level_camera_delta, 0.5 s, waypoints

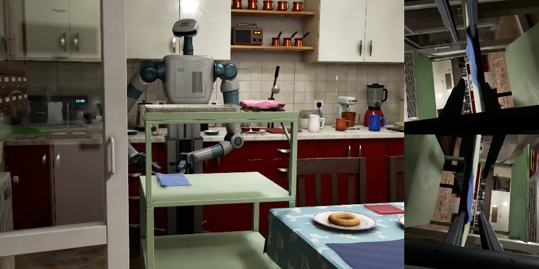R -232 487 2382, 54 6 -84, 1 -100 -7, 32. L -115 488 2404, -11 7 -99, -2 100 7, 32. Base. Camera 1301, 0 12 99, 100 -1 0

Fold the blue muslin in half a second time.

R499507500499500501484 L501506500500500500488 B500500500
